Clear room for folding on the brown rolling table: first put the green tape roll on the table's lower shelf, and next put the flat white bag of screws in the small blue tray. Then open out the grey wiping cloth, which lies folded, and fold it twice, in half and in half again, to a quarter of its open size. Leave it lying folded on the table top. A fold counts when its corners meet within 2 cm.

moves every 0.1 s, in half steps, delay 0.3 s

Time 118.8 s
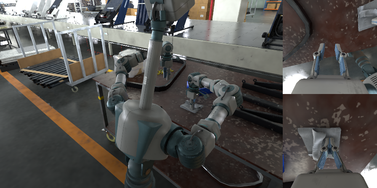C529 R574676507501600499432500427000e594611430 L536638551500600500539500408032e460607537

hold
R498502498
R498504498
hold
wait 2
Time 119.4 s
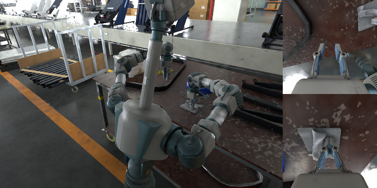C529 R574676507500600500432500427000e594611429 L536638551500600500539500408032e460607537

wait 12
R504502501500500500511
R507502506500500500523
R509502508
R509504506500500500523
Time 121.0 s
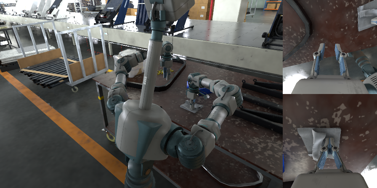C529 R574676507500600500432500427000e594611430 L536638551500600500539500408032e460607537

R509502506
R509502506
R505502503
hold
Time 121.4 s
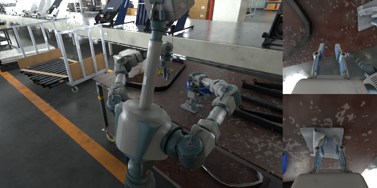C529 R576676509500600500432500427032e593612431 L536638551500600500539500408032e460607537

hold
R505502503500500500511
R509504506500500500522
R509506506
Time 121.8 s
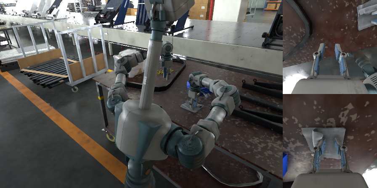C529 R577676510500600500432500427032e593613431 L536638551500600500539500408032e460607537

R509506506500500500519
R509504506
R509506506
hold
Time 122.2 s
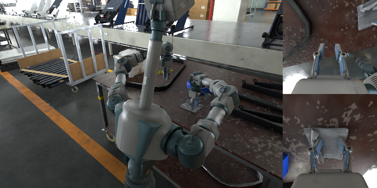C529 R578677511500600500432500427055e592614432 L536638551500600500539500408032e460607537

hold
hold
hold
hold
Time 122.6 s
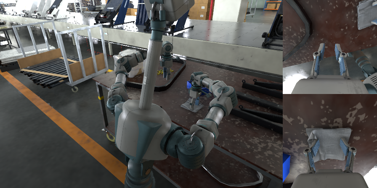C529 R580677513500600499432499427067e591615434 L536638551500600500539500408032e460607537

hold
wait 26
R504504501500500498507
R507508506500500498515
R507510506
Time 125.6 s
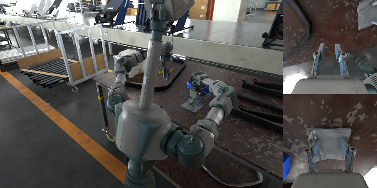C529 R580677513500600499432499427067e591615434 L536638551500600500539500408032e460607537

R505508503
R504504501
hold
hold
